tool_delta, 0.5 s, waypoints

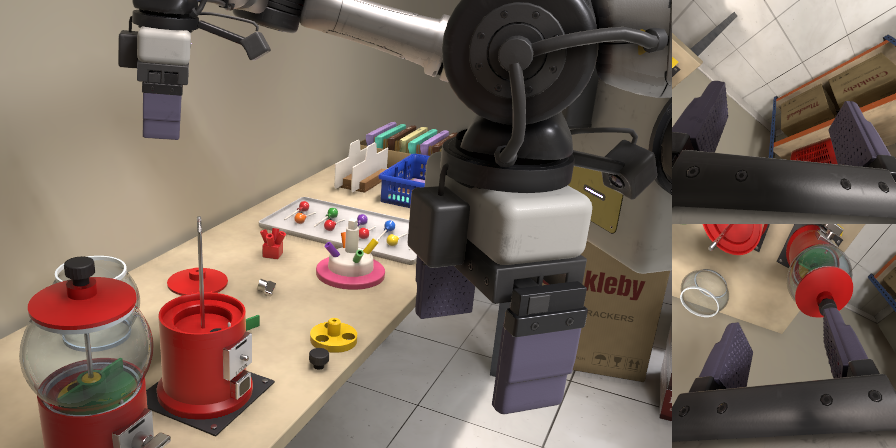R -189 209 812, -8 100 -2, 18 0 -98, 66. L 96 223 379, 0 100 0, 30 0 -95, 94. Base. Camera 649, 1 38 93, 100 -4 0

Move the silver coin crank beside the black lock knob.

R564370573502491513500 L500500500500500500500 B500500500
